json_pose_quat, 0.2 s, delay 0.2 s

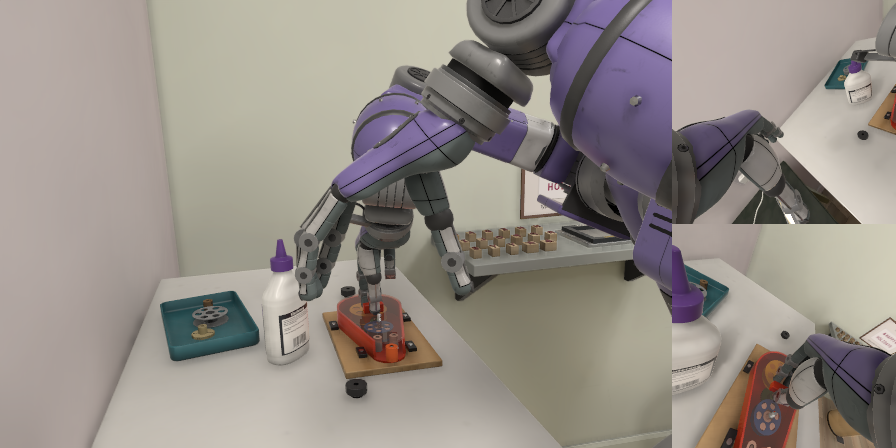R 455 -53 957, 1 0 -100, 7 -100 0, 10, tips 15 34 125, 25 57 127, 7 59 126, -10 43 56. L 458 285 1108, 0 0 -100, -98 20 0, 96, tips 15 12 123, 21 -106 124, 4 -106 125, -13 -107 122. Base. Camera 491 721 1261, 1 -97 -23, -100 0 -5
{"right": {"position": [0.455, -0.053, 0.957], "rotation": [0.001, 0.999, 0.037, 0.002], "gripper": 0.010, "thumb": [0.015, 0.034, 0.125], "index": [0.025, 0.057, 0.127], "middle": [0.007, 0.059, 0.126], "ring": [-0.010, 0.043, 0.056]}, "left": {"position": [0.458, 0.285, 1.108], "rotation": [0.000, 0.634, -0.773, 0.000], "gripper": 0.096, "thumb": [0.015, 0.012, 0.123], "index": [0.021, -0.106, 0.124], "middle": [0.004, -0.106, 0.125], "ring": [-0.013, -0.107, 0.122]}, "base": [0.000, 0.000, 0.000]}

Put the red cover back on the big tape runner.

{"right": {"position": [0.454, -0.052, 0.962], "rotation": [0.001, 1.000, 0.030, 0.002], "gripper": 0.022, "thumb": [0.015, 0.027, 0.125], "index": [0.024, 0.067, 0.126], "middle": [0.007, 0.068, 0.126], "ring": [-0.010, 0.041, 0.060]}}
